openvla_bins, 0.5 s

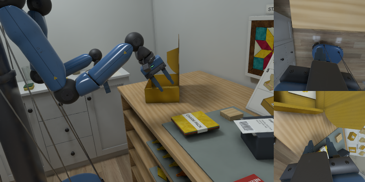R 123 -27 898, 59 74 32, 80 -57 -17, 44. L -173 -2 1273, 27 90 35, 18 31 -93, 0. Base. Camera 419, -10 -94 -33

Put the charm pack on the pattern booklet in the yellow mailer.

137 183 49 126 116 95 120 128 128 128 128 128 128 0 128 128 128
